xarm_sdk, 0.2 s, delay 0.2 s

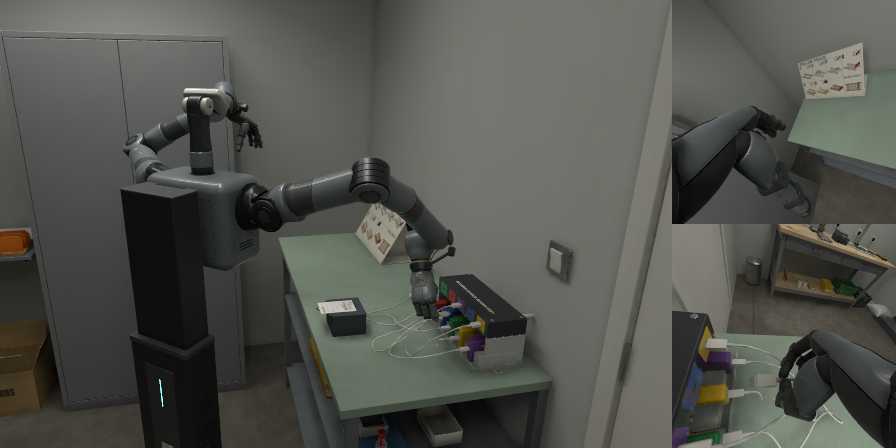R 289 -619 991, 23 -22 -95, -96 -19 -19, 0, tips 17 37 107, 24 52 108, 6 44 68, -13 41 61. L 521 207 1385, 0 0 -100, -100 0 0, 96, tips 17 13 122, 29 -106 123, 6 -107 125, -18 -107 121. Base. Camera -961 -962 1668, 84 45 -30, 47 -88 1
right.set_servo_cartesian([289.3, -618.6, 991.4, -168.7, -14.8, -81.8])
right.set_gripper_position(0)
right.move_thumb(16.8, 36.7, 107.4)
right.move_index(24.3, 51.5, 108.5)
right.move_middle(5.6, 43.6, 68.4)
right.move_ring(-13.3, 40.9, 61.2)
left.set_servo_cartesian([520.9, 206.8, 1385.4, 180.0, 0.0, -90.0])
left.set_gripper_position(850)
left.move_thumb(16.9, 12.7, 121.9)
left.move_index(29.1, -106.0, 123.5)
left.move_middle(5.6, -106.9, 124.6)
left.move_ring(-18.0, -107.0, 121.0)
base.move(0.0, 0.0, 0.0)

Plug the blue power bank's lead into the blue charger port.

right.set_servo_cartesian([293.4, -624.6, 986.2, -168.7, -15.1, -81.9])
right.move_thumb(17.7, 40.0, 105.7)
right.move_index(24.4, 49.0, 106.8)
right.move_middle(5.6, 43.6, 68.3)
right.move_ring(-13.2, 40.9, 61.7)
left.set_servo_cartesian([521.3, 207.3, 1385.1, 180.0, 0.0, -90.0])
base.move(0.1, 0.0, 0.0)
